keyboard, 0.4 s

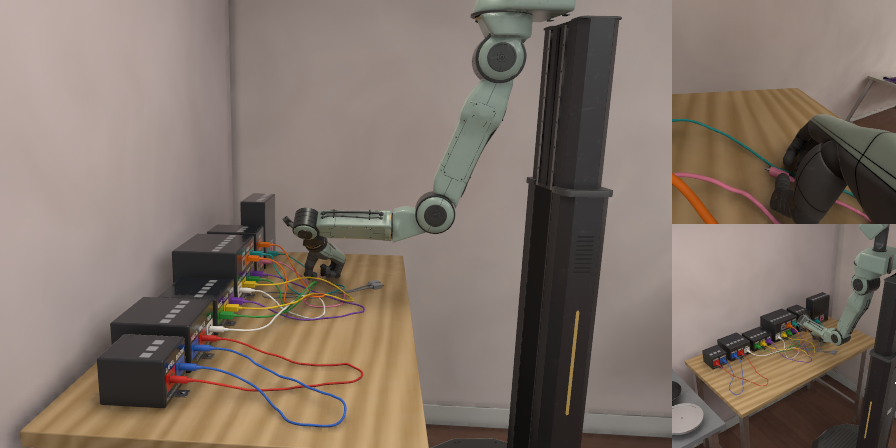R -47 518 1679, -25 91 32, 79 0 62, 6, tips 22 38 129, 24 74 130, 8 52 90, -14 48 80. Base. Camera 525, 0 20 98, 100 -1 0

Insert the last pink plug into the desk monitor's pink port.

> a8 f3 s6
